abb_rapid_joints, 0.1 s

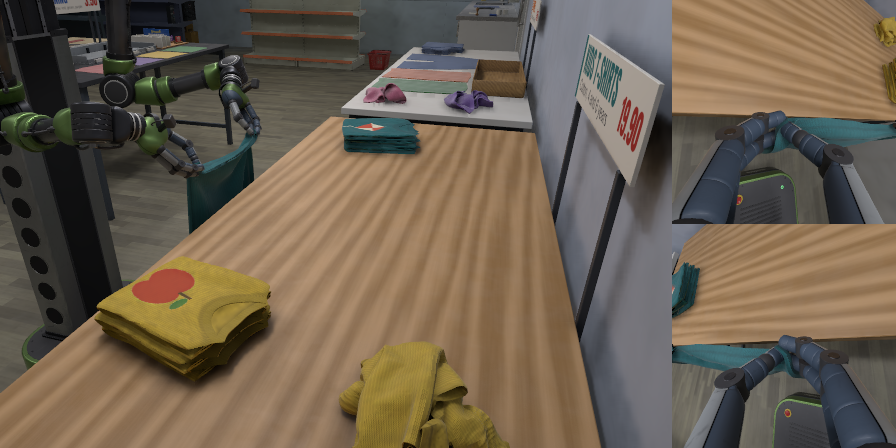R joints 16 -17 121 72 -88 68, 461 -144 107, 59 39 -71, 13 -91 -39, 0, tips 0 -5 146, 12 3 147, -12 6 148. L joints 18 -16 120 73 -91 67, 464 152 107, 58 -40 -71, -15 -91 39, 0, tips 0 4 144, 12 -7 147, -12 -10 145. Torso joints 617. Base. Camera 1066 -1089 504, -25 86 -45, 96 28 0
T_ROB_R: MoveAbsJ [16.2,-17.1,121.4,72.2,-87.8,67.5], vmax, fine, tool0;
T_ROB_R: g_MoveTo 0.0;
T_ROB_R: Set_thumb [0.0,-5.2,145.7];
T_ROB_R: Set_index [11.5,3.2,146.8];
T_ROB_R: Set_middle [-11.5,6.5,148.0];
T_ROB_L: MoveAbsJ [17.9,-15.6,120.3,72.8,-90.8,67.2], vmax, fine, tool0;
T_ROB_L: g_MoveTo 0.0;
T_ROB_L: Set_thumb [0.0,3.5,144.5];
T_ROB_L: Set_index [11.5,-6.7,147.2];
T_ROB_L: Set_middle [-11.5,-9.9,145.1];
Set_torso [617.2];
Set_base [0.0,0.0,0.0];

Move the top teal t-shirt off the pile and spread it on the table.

T_ROB_R: MoveAbsJ [16.5,-15.8,119.8,72.4,-89.4,69.3], vmax, fine, tool0;
T_ROB_R: Set_thumb [0.0,28.6,121.5];
T_ROB_R: Set_index [11.5,-23.5,130.7];
T_ROB_R: Set_middle [-11.5,-24.2,130.1];
T_ROB_L: MoveAbsJ [18.4,-14.2,118.5,73.0,-92.4,68.6], vmax, fine, tool0;
T_ROB_L: Set_thumb [0.0,-27.0,122.8];
T_ROB_L: Set_index [11.5,21.1,131.0];
T_ROB_L: Set_middle [-11.5,13.2,133.5];
